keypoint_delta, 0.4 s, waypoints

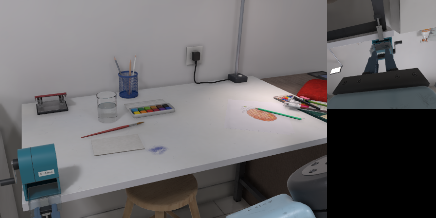R -242 471 555, -36 -1 93, -93 0 -36, 23. Camera 495, 0 38 92, 100 0 0

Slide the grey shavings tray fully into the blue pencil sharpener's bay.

R494501507491500497509500504
